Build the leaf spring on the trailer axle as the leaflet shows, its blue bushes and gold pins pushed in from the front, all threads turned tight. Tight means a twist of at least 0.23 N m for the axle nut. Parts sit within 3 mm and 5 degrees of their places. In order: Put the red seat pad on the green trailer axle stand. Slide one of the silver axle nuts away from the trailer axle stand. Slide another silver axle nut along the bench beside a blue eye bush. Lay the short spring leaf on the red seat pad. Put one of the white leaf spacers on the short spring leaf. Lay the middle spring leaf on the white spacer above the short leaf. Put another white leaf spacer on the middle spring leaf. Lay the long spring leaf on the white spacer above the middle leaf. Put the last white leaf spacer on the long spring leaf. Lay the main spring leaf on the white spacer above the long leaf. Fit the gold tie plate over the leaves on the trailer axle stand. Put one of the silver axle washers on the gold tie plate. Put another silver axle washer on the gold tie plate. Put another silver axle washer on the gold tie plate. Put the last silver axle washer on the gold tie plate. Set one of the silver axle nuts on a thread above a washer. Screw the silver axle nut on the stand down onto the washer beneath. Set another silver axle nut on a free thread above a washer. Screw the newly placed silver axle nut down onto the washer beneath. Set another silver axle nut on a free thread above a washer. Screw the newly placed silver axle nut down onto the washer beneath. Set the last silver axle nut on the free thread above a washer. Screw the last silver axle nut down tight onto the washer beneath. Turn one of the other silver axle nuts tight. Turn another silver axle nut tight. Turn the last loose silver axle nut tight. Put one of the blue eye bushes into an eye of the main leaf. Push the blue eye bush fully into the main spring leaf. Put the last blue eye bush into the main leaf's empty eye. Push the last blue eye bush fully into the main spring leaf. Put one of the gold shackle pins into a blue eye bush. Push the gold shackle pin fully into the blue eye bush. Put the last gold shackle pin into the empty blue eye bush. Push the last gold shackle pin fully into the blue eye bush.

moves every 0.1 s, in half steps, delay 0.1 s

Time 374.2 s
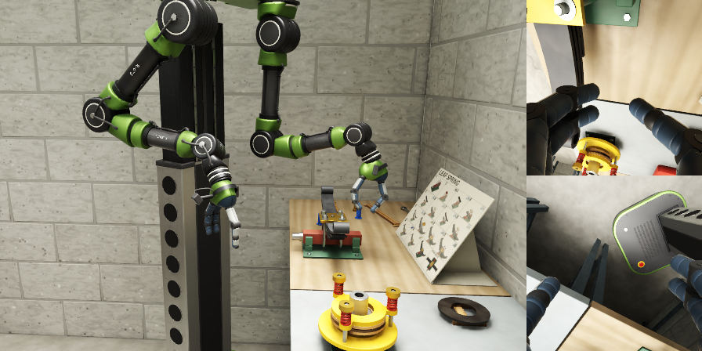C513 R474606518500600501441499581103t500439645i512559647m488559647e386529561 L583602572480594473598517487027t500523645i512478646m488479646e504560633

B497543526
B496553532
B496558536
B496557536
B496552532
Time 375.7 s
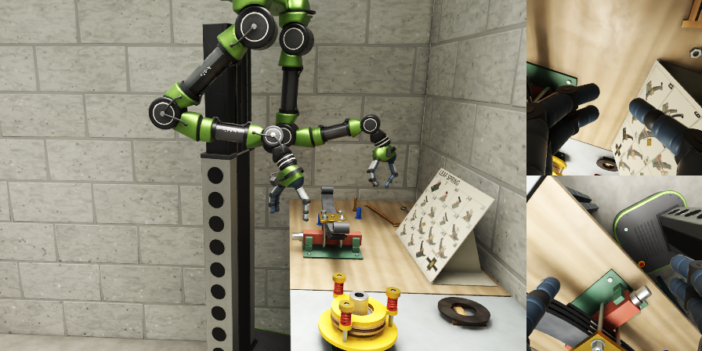C513 R525605572500600501423499564103t500439645i512559647m488559647e426529590 L618602651487594469598517511027t500523645i512478646m488479646e525560689

B527556529
B524550526
B520540522
B514529516
B508516509
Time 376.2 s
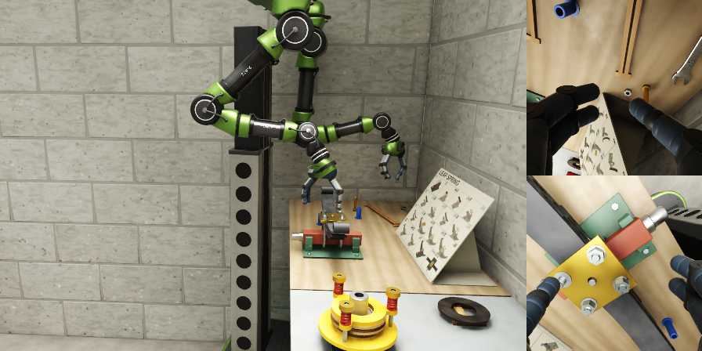C513 R552605596499600500418499557103t500439645i512559647m488559647e452529607 L637602683490594468596518520027t500523645i512478646m488479646e541560714

hold
hold
hold
hold
hold
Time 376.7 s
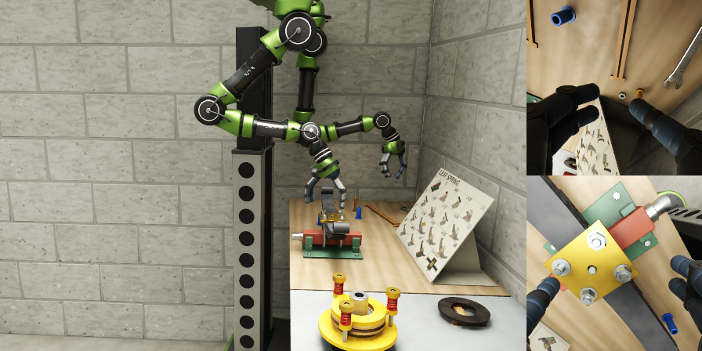C513 R553606598499600501417499556103t500439645i512559647m488559647e456528609 L637602686490594468596517521027t500523645i512478646m488479646e543560717

hold
L507506488502506498500
L510510463506512496500
L515524423509522491500
L522542392513532489500
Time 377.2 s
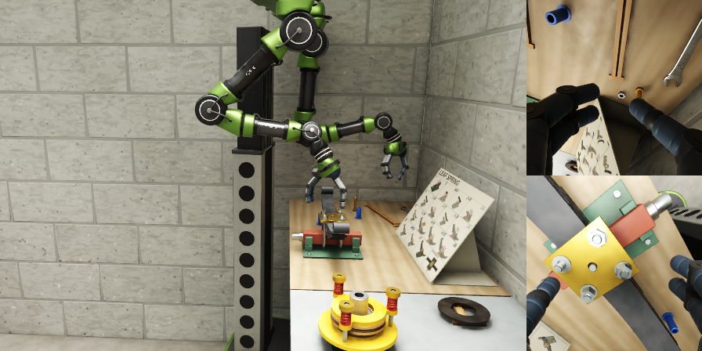C513 R554605599499600501417499556103t500439645i512559647m488559647e456529609 L639603683490595470597515518027t500523645i512478646m488479646e544561717

L526568374515538487500
L528588372517538485500
L527604384515536485500
L524606396513532487500
L517590423509524489500
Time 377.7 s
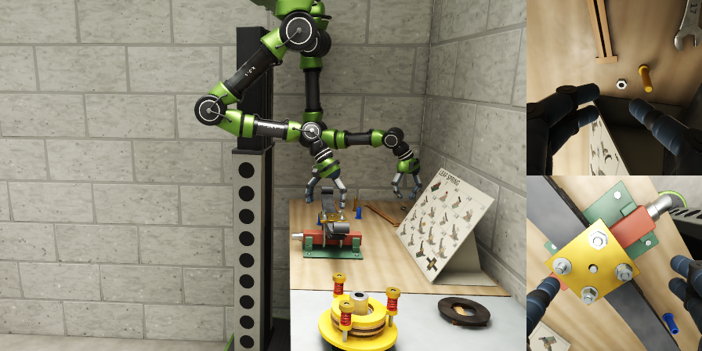C513 R554606598499600501417499556103t500439645i512559647m488559647e456529609 L644619658493598484600506493027t500523645i512478646m488479646e555561714

L511566447506516494500
L504536472502510496500
hold
hold
hold
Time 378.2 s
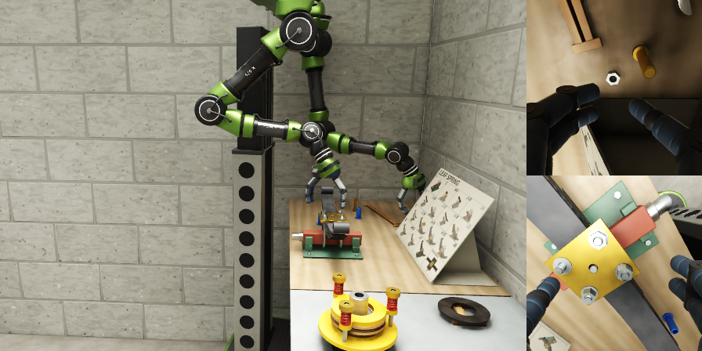C513 R554606598499600501417499556103t500439645i512559647m488559647e456529609 L647630649495599488599503483027t500523645i512478646m488479646e562560708

hold
L500514500502506500500t500498500i500501500m500501500
L500532498504514498500t500493498i500505499m500505499
L498554494508524498500t500497500i500502500m500502500
L498568492510530495500t500502500i500500501m500499500
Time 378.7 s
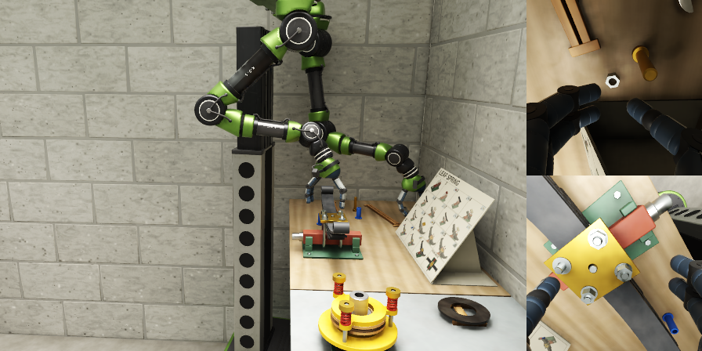C513 R554606598499600501417499556103t500439645i512559647m488559647e456529609 L647633649495599489598502479021t500519644i512480646m488481646e563560708

L498568494508526496500t500504501i500498501
L498558496
L496544498
L496530498500502500500
hold
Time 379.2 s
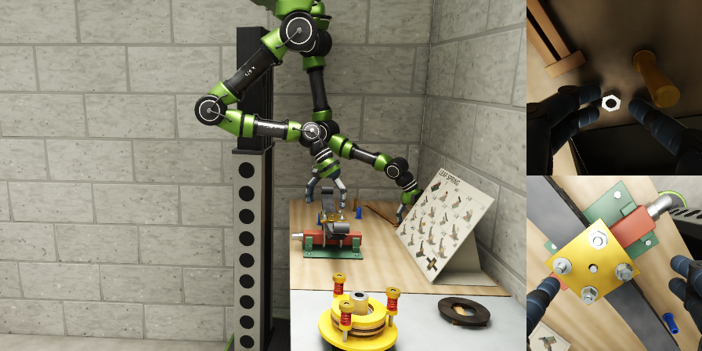C513 R554606598499600501417499556103t500439645i512559647m488559647e456529609 L646645648496600494594502466026t500522645i512479647m488479646e566559705

hold
Lt500496500i500505500m500504500
hold
Lm500504500
L498508502t500496500i500505500m500504500
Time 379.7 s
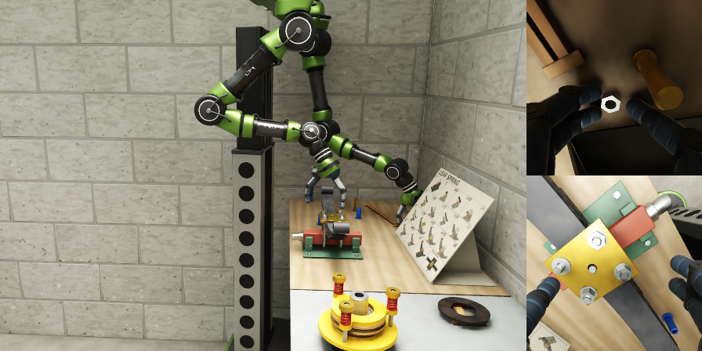C513 R554606598499600501417499556103t500439645i512559647m488559647e456529609 L646646648496600494594501466021t500519645i512481646m488482646e567559705

Lt500496500m500504500
Li500504500m500504500
Lt500496500i500504500m500504500
Lt500496500i500504500m500504500
Lt500496500i500504500m500504500
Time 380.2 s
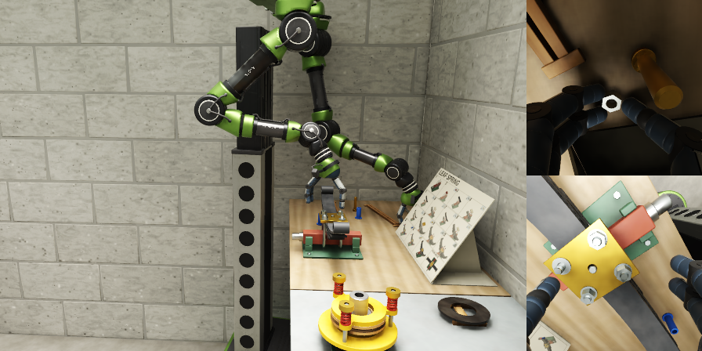C513 R554606598499600501417499556103t500439645i512559647m488559647e456529609 L646646648496600494594501466013t500515645i512483646m488487646e567559705

Lt500496500i500504500m500504500
Lt500501500i500500501m500501500
Lt500495498i500504499m500504499
Lt500489495i500509497m500508496
Lt500484493i500512496m500511495
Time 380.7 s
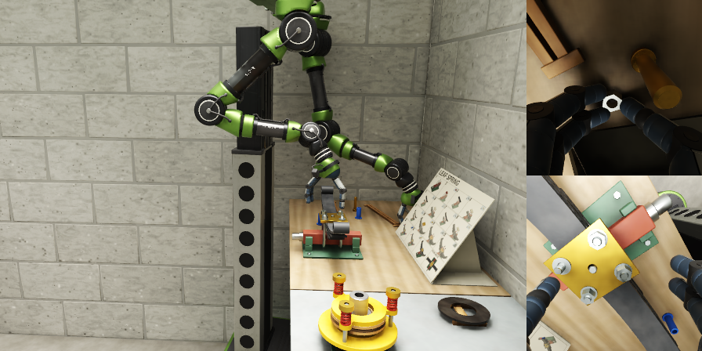C513 R554606598499600501417499556103t500439645i512559647m488559647e456529609 L646646648496600494594501466009t500513645i512485646m488490647e567559705

Lt500486494
Li500511496m500510495
hold
hold
L500500502
L500494502
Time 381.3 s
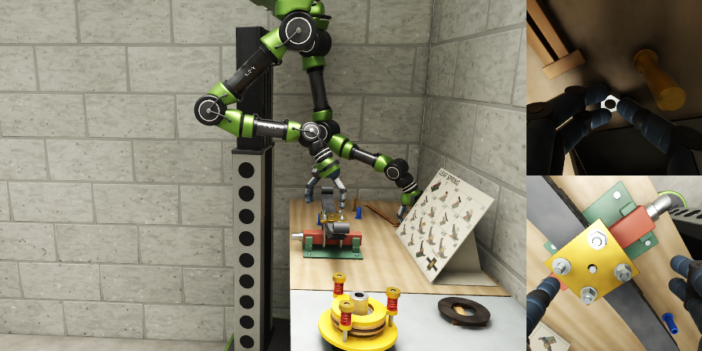C513 R554606598499600501417499556103t500439645i512559647m488559647e456529609 L646646648496600495594502466006t500511644i512486645m488491646e567559705

L500482504
L500472504
L500470504
L500476502
hold
